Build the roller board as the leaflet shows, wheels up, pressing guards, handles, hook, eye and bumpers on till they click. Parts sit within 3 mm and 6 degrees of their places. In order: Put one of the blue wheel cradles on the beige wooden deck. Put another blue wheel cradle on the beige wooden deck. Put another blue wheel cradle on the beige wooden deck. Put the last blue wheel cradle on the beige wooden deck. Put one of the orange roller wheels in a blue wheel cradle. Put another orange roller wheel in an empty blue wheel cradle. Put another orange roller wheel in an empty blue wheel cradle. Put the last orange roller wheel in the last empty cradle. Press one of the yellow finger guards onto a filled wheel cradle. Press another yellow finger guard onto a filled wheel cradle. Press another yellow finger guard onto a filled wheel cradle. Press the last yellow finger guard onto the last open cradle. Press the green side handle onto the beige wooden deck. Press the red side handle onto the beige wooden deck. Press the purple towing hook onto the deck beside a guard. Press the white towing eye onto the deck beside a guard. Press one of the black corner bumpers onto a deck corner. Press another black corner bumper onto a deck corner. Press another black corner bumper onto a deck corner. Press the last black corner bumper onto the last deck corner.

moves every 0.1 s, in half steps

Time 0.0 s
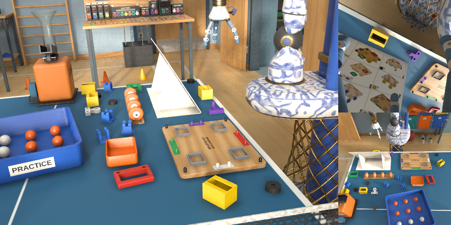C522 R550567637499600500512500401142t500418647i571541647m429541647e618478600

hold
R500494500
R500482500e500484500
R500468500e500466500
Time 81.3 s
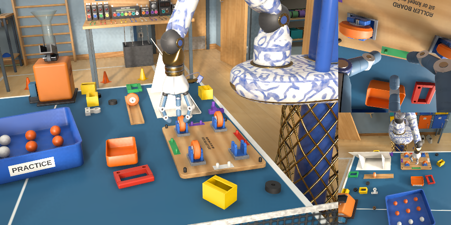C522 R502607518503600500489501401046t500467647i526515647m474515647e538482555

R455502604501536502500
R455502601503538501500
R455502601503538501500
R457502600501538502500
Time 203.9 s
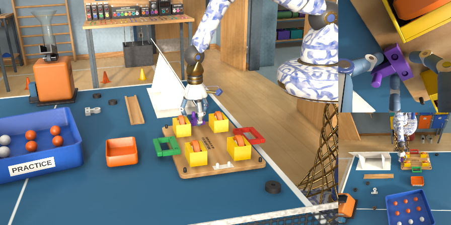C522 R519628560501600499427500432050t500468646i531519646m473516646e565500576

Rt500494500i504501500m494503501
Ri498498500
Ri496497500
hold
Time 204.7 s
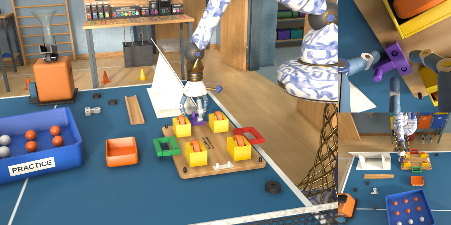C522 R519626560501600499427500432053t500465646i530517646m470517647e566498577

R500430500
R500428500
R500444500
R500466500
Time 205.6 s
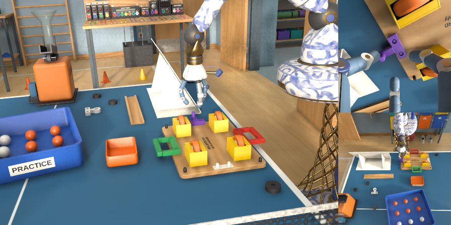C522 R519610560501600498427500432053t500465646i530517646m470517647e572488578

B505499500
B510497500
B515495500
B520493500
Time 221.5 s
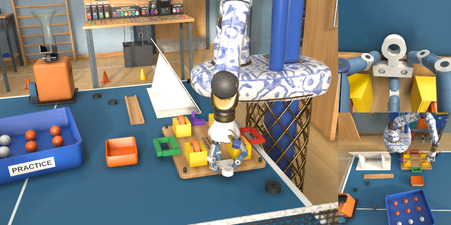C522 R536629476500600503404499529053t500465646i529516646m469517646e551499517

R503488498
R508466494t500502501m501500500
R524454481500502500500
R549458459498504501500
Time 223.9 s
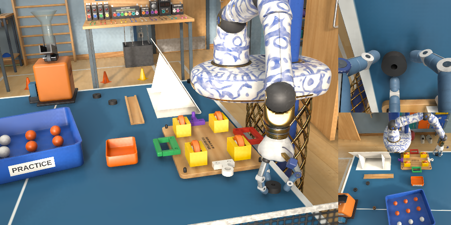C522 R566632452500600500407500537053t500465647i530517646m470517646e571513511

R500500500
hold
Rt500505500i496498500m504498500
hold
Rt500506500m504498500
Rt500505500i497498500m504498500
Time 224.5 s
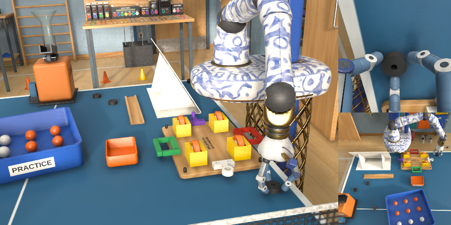C522 R566632452500600500407501537044t500471647i526515646m474515646e570513511

Rt500505500i497498500m504498500
Rt500505500i497498500m504498500
Rt500506500i497498500m504497500
Rt500500499i499500501m499500500
Rt500513494i485491493m516490492
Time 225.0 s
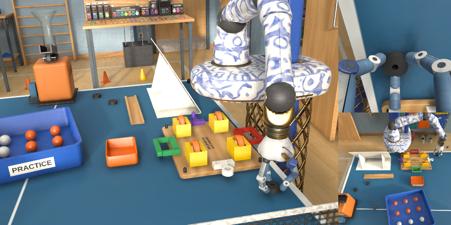C522 R566632452500600500407501537037t500476647i524514647m476514647e570513511

Rt500526486i469482480m532481479
Rt500536477i459476465m543475464
Rt500533479i462478470m540476468
R499488503t500527485i468482479m535479476
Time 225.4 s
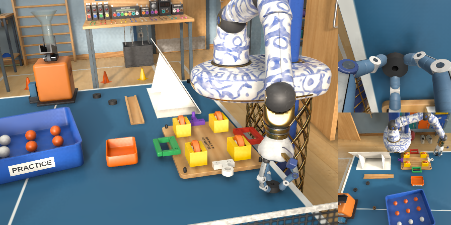C522 R566632452500600500407501537032t500478645i521512645m478514646e570513511

R500468507t500524487i471484482m532480479
R500452522t500524488
R499444544500498500500
R496444566t500526486i469483480m534479477
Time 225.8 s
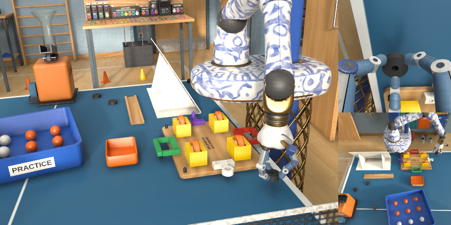C522 R566623457501600499407501536033t500478646i521512645m477514646e571503515

R495450578501496502500
R496456583503496501500t500529483i466481476m537477472
R497462584t500532480i463479471m541476467
R498474579502498499500t500534479i461478469m542475465
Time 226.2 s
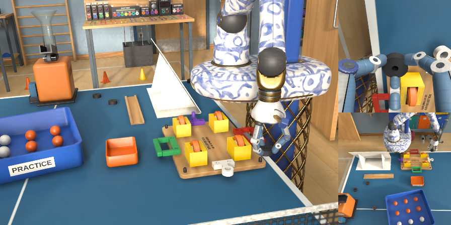C522 R565614474500600499406501534032t500478645i521512645m478514646e570487525

R500490563
R499500542t500533479
Rt500532481i463479472m540475468
Rt500527485i468483479m535478475
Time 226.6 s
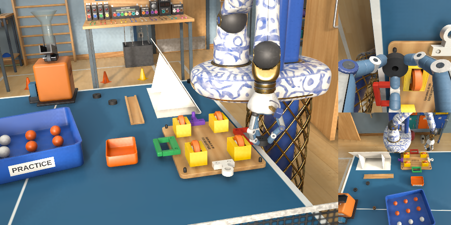C522 R565613483501600499406501534032t500478645i521512645m478514646e570482529

R498500501t500524488i471485483m532480479
hold
R500510500501500502500i471484482
R503530501503500501500
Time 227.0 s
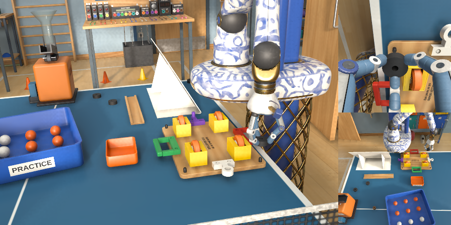C522 R565613483500600500406500534033t500478646i521513645m477514646e570483529

R503546501
R500552500503500501500
R500548500503500501500t500526486i469484480m534479476
R500538500t500524487i471485482m532480478
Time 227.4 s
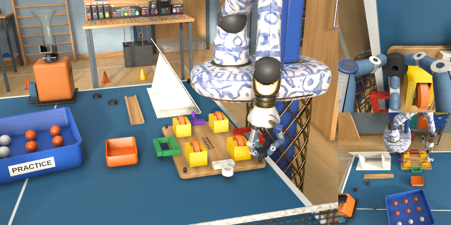C522 R565624483500600502406499534033t500478646i521512645m477514646e570491523

R500526500
R498518501
R500512500
R500506500
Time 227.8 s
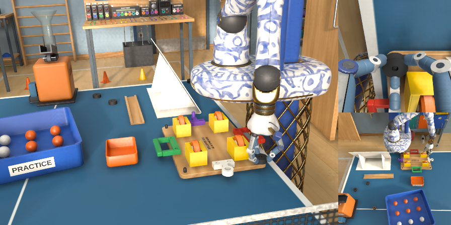C522 R565628483500600502406499534033t500478645i521513645m477514646e570494520

Rt500526486i469483480m535479476
Rt499529484i466481476m538477472
Rt499532481i462479471m541476467
R500506500t499533479i461479469m542475464
R500510500
R498514501m542475465
R498518501
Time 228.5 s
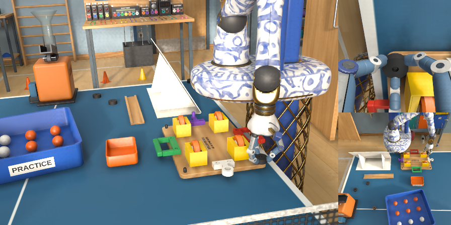C522 R565629483500600502406499534032t500479645i520513644m477514646e570494520

R498522501t500533479i462477469m542475466
R499524503
R499530503
R498534501
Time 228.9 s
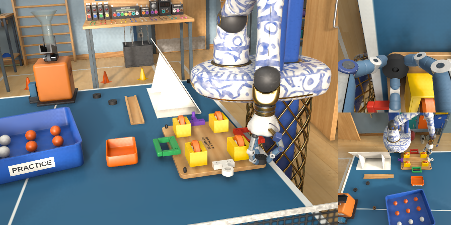C522 R565629483500600502406499534032t500479644i520513644m477514645e570495520

R499500498
R498500501
hold
hold
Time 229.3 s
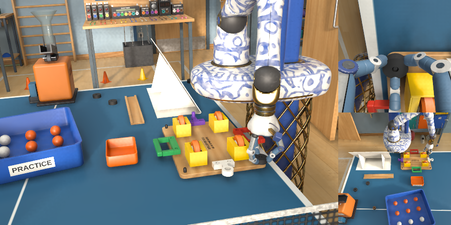C522 R565629483500600502406499534032t500479645i520513644m477514645e570495520

hold
hold
R499502503
R499500503
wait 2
Rt500518491i478487488m524486487
Rt500501500i499500500m501500500
Rt500499500i501500500m499500500
Rt500499500m499500500
Rt500499500i501500500m499500500
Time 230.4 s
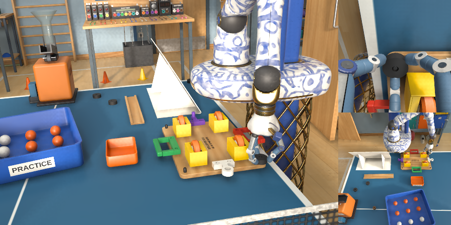C522 R565629483500600502406499534037t500476645i522514645m475515646e570494520

Rt500498500i501501500m499501500
Rt500491500i506504500m494503500
Rt500489500i508505501
Rt500492501i506503502m497501501
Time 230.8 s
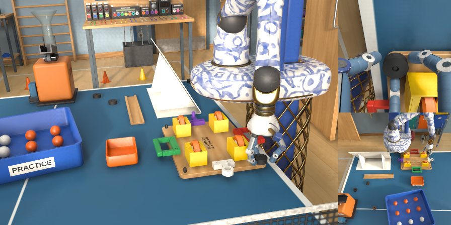C522 R565629483500600502406499534052t500466645i529517646m470518646e570494520

Rt500497501
R500484500
R500458500
R496432505
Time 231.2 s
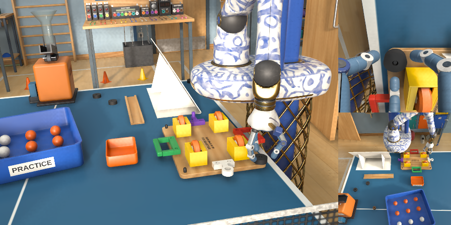C522 R565623483500600502406499534054t500465646i531518647m470517647e570491522

R490410510
R474408522
R455420540
R436446556
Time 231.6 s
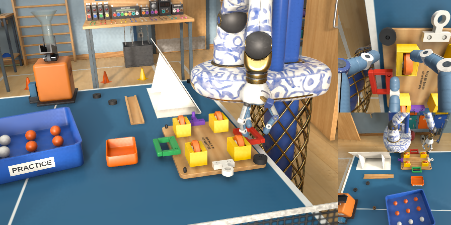C522 R558605490500600501406500534054t500465646i531518647m470517647e567477534

R426474565
R420494571
R420504574
R421508573500502500500
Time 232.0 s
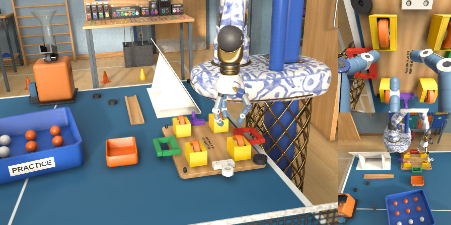C522 R543604503500600502406500534054t500465646i531518647m470517647e557471541

R420508574
R420508574
R420508574
R421508573
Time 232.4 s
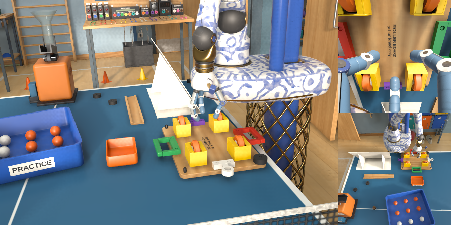C522 R523606520500600501406500535054t500465646i531518647m470517647e544469546

R421508573
R423508575
R423508575
R424506576
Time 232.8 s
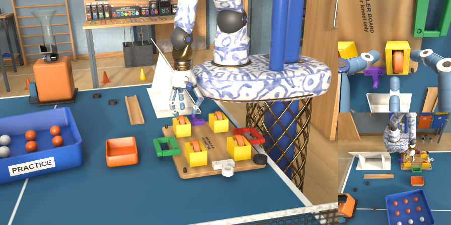C522 R506607536500600501406500535054t500465646i531518647m470517647e530469552

R427506577500502500500
R428508578
R428508578
R428508578
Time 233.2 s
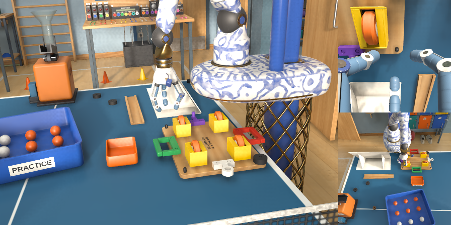C522 R490609552501600501406500535054t500465646i531518647m470517647e518470562

R429508580
R430508582
R431508583
R432508585501502502500
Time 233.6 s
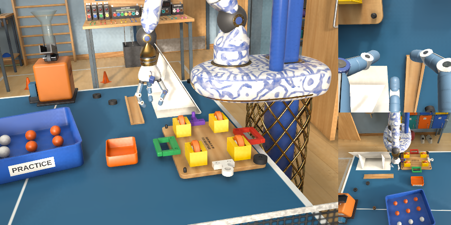C522 R475611570501600501407500536054t500465646i531518647m470517647e507473573

R432506585
R437508584
R437508584
R436508587500502500500
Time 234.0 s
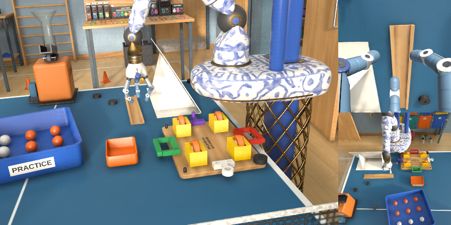C522 R460613588500600501407500536054t500465646i531518647m470517647e499477585

R439508588
R439508588
R437506589
R437506589
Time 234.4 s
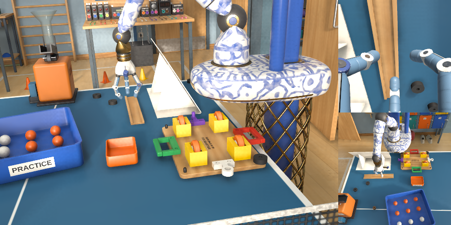C522 R447614607501600500407501537054t500465646i531518647m470517647e493484596

R438508591
R440510589
R440510589
R441516587
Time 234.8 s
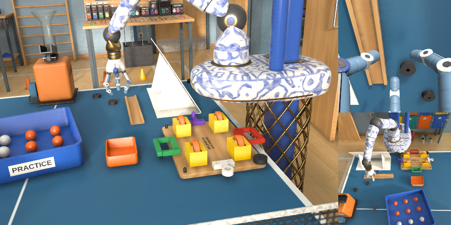C522 R435616624501600500407501537054t500465646i531518647m470517647e488494607

R441528584
R451538567
R471546542
R488536518
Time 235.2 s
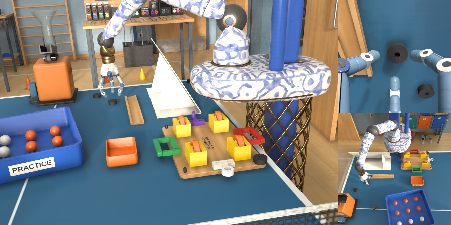C522 R425624638501600500407501537054t500465646i531518647m470517647e482508616

R495518503
hold
hold
hold
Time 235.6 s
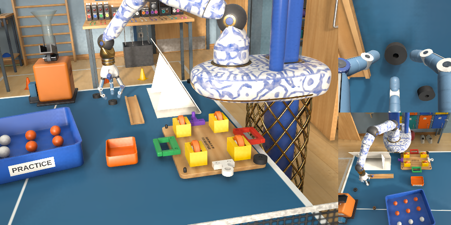C522 R424626639500600501407500537054t500465646i531518647m470517647e482510616

R497510492498502501500
R495518486
R498522489
R499520496
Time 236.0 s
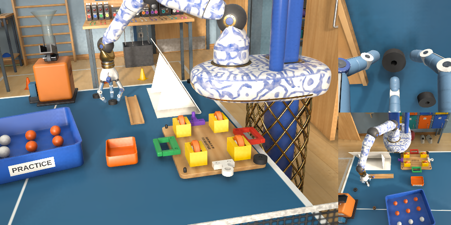C522 R424630637500600500407500538054t500465646i531518647m470517647e481512616

R500516500
R500512500
R500506500
R500502500
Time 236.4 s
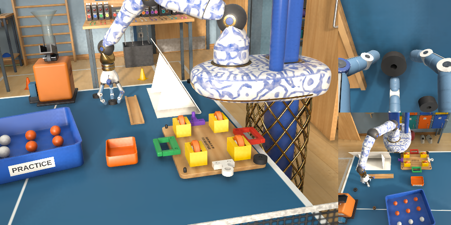C522 R424632637500600500407500538054t500465646i531518647m470517647e480514616

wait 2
Rt500502500i497498500m503498500
Rt500504500i495497500m505497500
Rt500504500i495497500m505497500
Rt500504501i495497500m505497500
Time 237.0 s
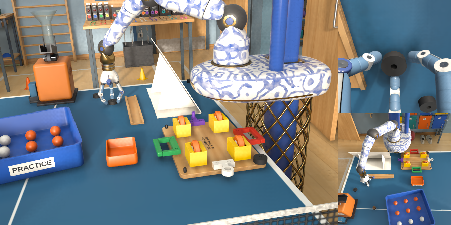C522 R424632637500600500407500538045t500469646i527516647m474515647e480514616

Rt500504501i495497500m505497500
Rt500505500i495497500m505497500
Ri495497500m505497500
Rt500508497i491495496m509495496
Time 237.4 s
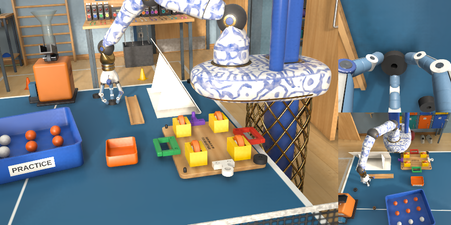C522 R424632637500600500407500537037t500472647i523513647m478513648e480514616

Rt500522490i474485485m526485484
Rt500534481i462478470m539477469
R501496497t500530484i465480475m535479474
R503476491t500526487i468483479m532480478
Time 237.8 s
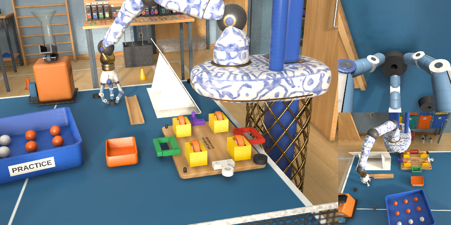C522 R424632637500600500407500538033t500474646i521511646m480513646e480514616

R507456476
R519456446i468484479
R529466415t500528486i466483477m533479476
R533478400t500526487i468484479m532480477
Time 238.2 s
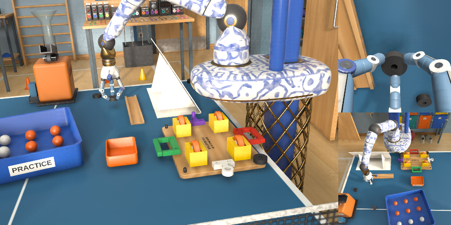C522 R428624626499600500407499538033t500475646i521511646m479513646e483503609

R534486397
R535490396t500529485i464482475m535477473
R535490396t500526487i468484479m532479477
R534490397499498498500
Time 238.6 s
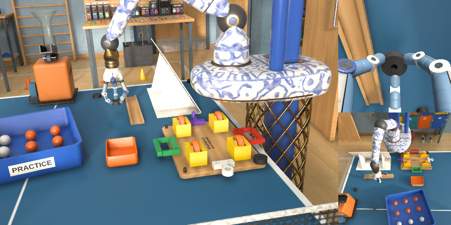C522 R435621604499600500407499538033t500475646i521512646m479513646e485494596

R534490397
R535492396
R537492398
R539490398
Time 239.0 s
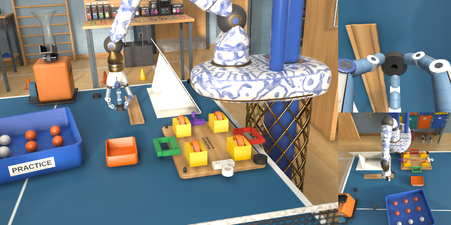C522 R443619582500600500407500537033t500474646i521512646m479513646e489489582

R541490397
R542490399
R543490400500498500500
R546492401i467485479
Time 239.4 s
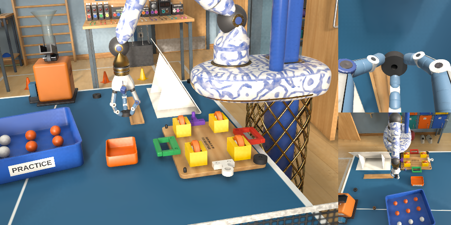C522 R451618563500600500407500537033t500474646i521512646m479513646e495486569

R549492401
R547490402
R550490403
R553490403
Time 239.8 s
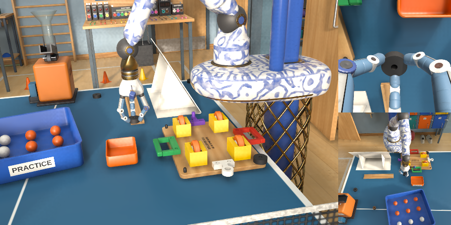C522 R463615539500600500407500536033t500475646i521512646m479513646e503484556

R554490405
R553490408
R556492408
R559492406
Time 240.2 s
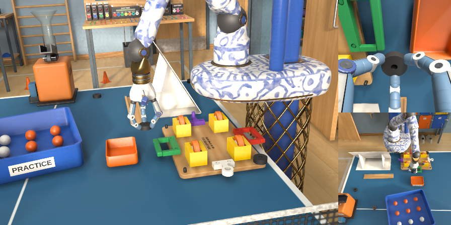C522 R476613519500600500407500536033t500475646i521512646m479513646e513483544

R559492409498498501500
R560490411
R560490411
R559490409
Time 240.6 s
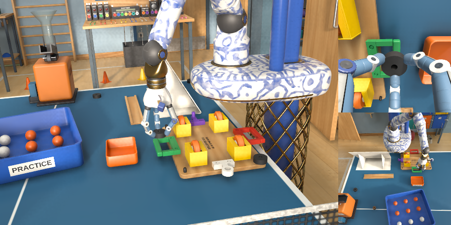C522 R489612499499600500406500535033t500475646i521512646m479513646e524484535

R559492409
R562496409
R559500413
R547508431
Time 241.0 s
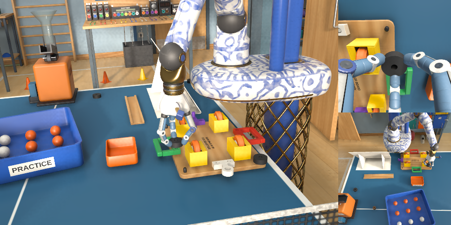C522 R502611480500600500406500535033t500475646i521512646m479513646e533489527

R532516451
R515512475
hold
hold
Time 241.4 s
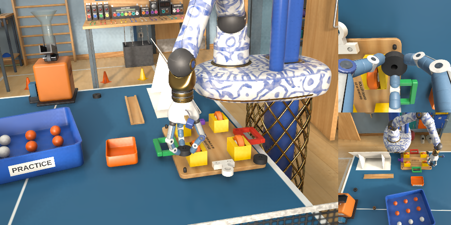C522 R507613473500600500406500535033t500475646i521512646m479513646e536493523

Rt500525488i467486479m532478477
R500502500
R499520496
R500538490502500499500
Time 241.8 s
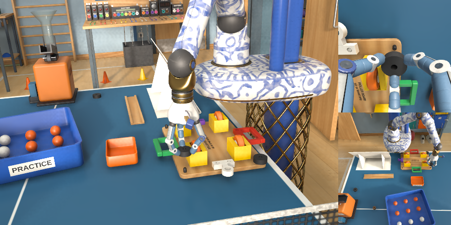C522 R507615473500600500406500535033t500474646i520512646m478512647e536494523

R500548493
R501548497
R500540500
R500530500m533480476
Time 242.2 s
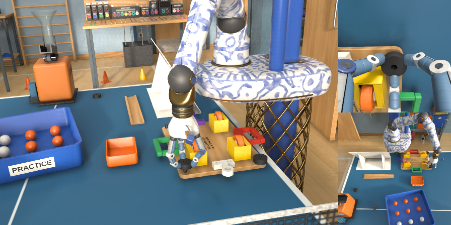C522 R507624472500600501406500535033t500474646i520513646m478512647e534501519

R499522503
R499516503
R500508500501500502500
R500502500t500527487i466484478m535478474
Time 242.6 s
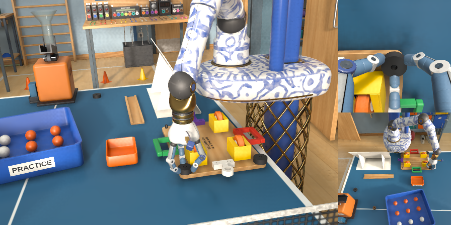C522 R507628472500600501406500535033t500475646i520513646m478512646e534504518

Rt500530484i463481473m538477469
Rt500533481i460480468m541475464
R500502500t500535480i459479466m543475462
R500506500
R500510500m542475462
R500514500
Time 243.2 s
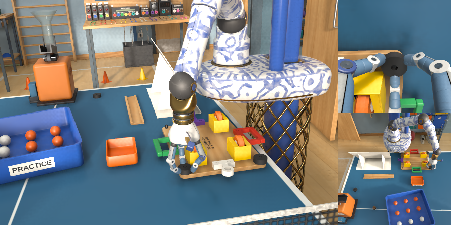C522 R507628472500600501406499535033t500475646i520512645m478512646e534504517

R500518500
R500524500t500535478i461476466m542476464
R499528503
R499530503
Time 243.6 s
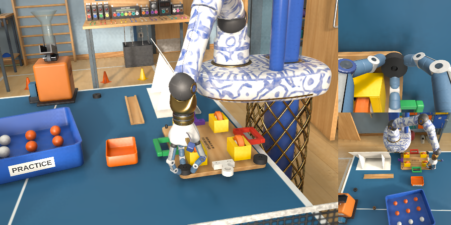C522 R507629472500600501406499535032t500476645i519512645m478513645e534505517

R499534503
R499538503
R500502500t500534480i461476467m542475466
R498500501
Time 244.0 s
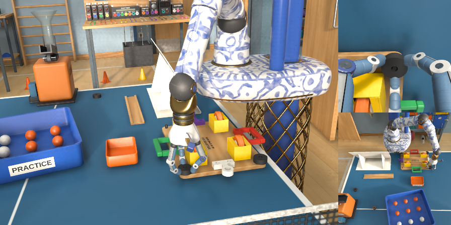C522 R507629472500600501406499535032t500476645i519512645m478513645e534504517

hold
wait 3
R499502503
R499500503
hold
